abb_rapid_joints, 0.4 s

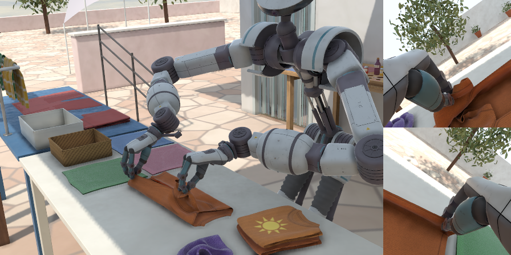R joints 97 53 -96 115 12 -58 86, 754 -162 57, 32 3 -95, 94 8 32, 0, tips 20 52 154, 30 66 155, 3 62 155. L joints 69 52 -71 127 -11 -67 80, 695 129 92, 55 -4 -84, -83 7 -55, 0, tips 21 -46 154, 30 -64 155, 6 -61 153. Torso joints 451. Base. Camera 1385 1366 747, -49 -82 -30, -85 52 -5
T_ROB_R: MoveAbsJ [97.5,52.9,-96.4,115.2,12.4,-57.8,85.5], vmax, fine, tool0;
T_ROB_R: g_MoveTo 0.0;
T_ROB_R: Set_thumb [20.4,51.6,154.1];
T_ROB_R: Set_index [29.5,65.6,154.7];
T_ROB_R: Set_middle [2.9,61.6,154.8];
T_ROB_L: MoveAbsJ [69.2,52.4,-70.8,126.8,-11.4,-66.8,80.3], vmax, fine, tool0;
T_ROB_L: g_MoveTo 0.0;
T_ROB_L: Set_thumb [21.0,-46.2,154.1];
T_ROB_L: Set_index [30.4,-63.8,155.3];
T_ROB_L: Set_middle [6.2,-60.7,153.1];
Set_torso [451.2];
Set_base [0.0,0.0,0.0];

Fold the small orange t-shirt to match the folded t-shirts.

T_ROB_R: MoveAbsJ [88.5,54.5,-95.7,118.5,-14.4,-61.8,98.5], vmax, fine, tool0;
T_ROB_R: Set_thumb [25.7,90.7,135.4];
T_ROB_R: Set_index [28.3,41.7,143.1];
T_ROB_R: Set_middle [6.5,49.1,148.0];
T_ROB_L: MoveAbsJ [62.9,54.5,-71.8,127.7,-24.4,-61.9,85.9], vmax, fine, tool0;
T_ROB_L: Set_thumb [26.3,-85.3,136.2];
T_ROB_L: Set_index [27.8,-36.9,142.5];
T_ROB_L: Set_middle [6.8,-52.1,148.4];
Set_base [-0.1,0.0,0.0];
